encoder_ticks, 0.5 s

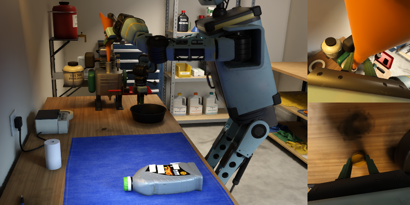R joints 92 43 -100 100 -108 72 -138, 456 -216 798, 0 -1 -100, -33 94 -1, 39. L joints 103 -5 -63 63 60 -57 14, 633 -184 1162, 50 -65 -57, -78 -63 3, 28. Torso joints 461. Base. Camera 413 1581 1353, -2 -96 -29, -100 1 2
3090,2532,915,3188,822,2866,483,39,3225,1990,1334,2768,2731,1396,2209,28,461,0,0,2048

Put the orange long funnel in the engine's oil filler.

3089,2532,915,3186,824,2864,481,30,3209,1994,1328,2777,2720,1405,2213,27,461,0,0,2048
